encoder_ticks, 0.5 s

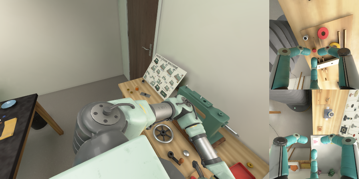R joints 146 74 -122 132 -105 120 -134, 304 -350 397, 0 0 -100, 86 -51 0, 40, tips 0 -28 133, 24 14 133, -24 14 133. L joints 66 13 -105 110 -149 96 88, 337 2 34, 0 0 -100, 97 25 0, 22, tips 0 19 132, 17 -10 133, -16 -9 133. Torso joints 464. Base. Head 65 41. Camera 61 74 708, 32 69 -65, 90 -43 0
3713,2885,663,3554,849,3415,521,40,0,-28,133,24,14,133,-24,14,133,2797,2202,853,3303,353,3143,3050,22,0,19,132,17,-10,133,-16,-9,133,464,0,0,2048,2783,2512

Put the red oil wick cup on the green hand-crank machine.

3713,2885,663,3554,849,3415,521,40,0,-28,133,24,14,133,-25,14,132,2775,2199,844,3276,339,3123,3046,22,0,18,131,17,-10,132,-17,-10,132,464,0,0,2048,2782,2512
